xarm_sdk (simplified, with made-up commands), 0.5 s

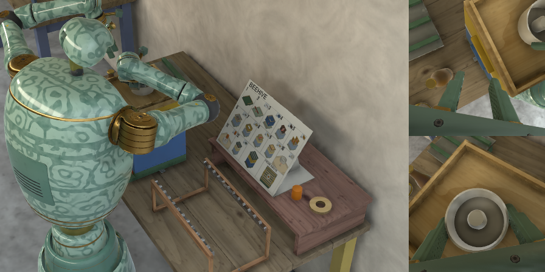R 441 88 327, 55 30 -78, 47 -88 0, 79. L 471 256 383, 17 -30 -94, -87 -50 0, 37. Base. Camera -912 -1278 1664, 60 48 -64, 62 -78 0
right.set_servo_cartesian([441.3, 88.3, 327.3, -179.8, -38.9, 28.0])
right.set_gripper_position(612)
left.set_servo_cartesian([470.8, 256.1, 382.6, 179.8, -20.0, -60.1])
left.set_gripper_position(285)
base.move(0.0, 0.0, 0.0)

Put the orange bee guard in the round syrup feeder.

right.set_servo_cartesian([441.7, 88.1, 328.5, -179.8, -39.0, 28.0])
right.set_gripper_position(797)
left.set_servo_cartesian([470.9, 256.1, 382.5, 179.8, -20.0, -60.1])
base.move(0.1, -0.2, 0.0)
